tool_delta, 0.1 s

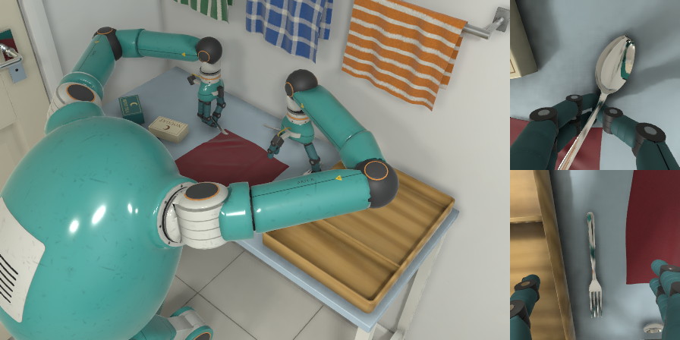R 109 880 973, 0 100 -1, -75 0 66, 126, tips 0 -73 146, 12 72 147, -12 72 147. L -118 944 1232, 0 100 -1, 62 1 79, 0, tips 0 5 144, 12 -4 146, -12 -5 145. Base. Camera 966, 1 68 73, 100 -1 0

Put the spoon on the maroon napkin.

Rt500497499i500502499m500502499 L500500500t500497499i500501500m500501500
